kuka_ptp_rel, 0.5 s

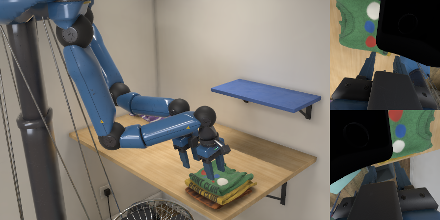R joints 13 8 100 6 -98 -132, 514 -292 142, 19 6 -98, 84 51 20, 46. L joints -52 29 68 -11 -93 -8, 451 -187 140, 20 6 -98, -84 -51 -20, 46. Torso joints 749. Base. Camera 153 -1428 815, 15 93 -34, 98 -18 -4

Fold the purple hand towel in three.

R: PTP_REL {A1 0.02, A2 -0.04, A3 0.07, A4 0.01, A5 -0.02, A6 -0.02}
L: PTP_REL {A1 -0.03, A2 -0.02, A3 0.05, A4 -0.02, A5 -0.03, A6 0.02}
SET_base({forward 0.0, left -0.1, turn_left 10.68})
